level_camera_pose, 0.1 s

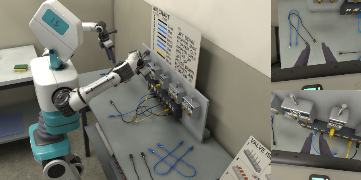R 91 965 1693, 35 84 41, 55 17 -82, 25. L -155 931 1914, 24 96 14, 51 0 -86, 45. Base. Camera 2010, 0 52 85, 100 -1 0
R523741673535584541555517418025 L461733729524596514551500414045 B500500500

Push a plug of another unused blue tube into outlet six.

R524736660528585545569515430025 L461733728524596514551500414045
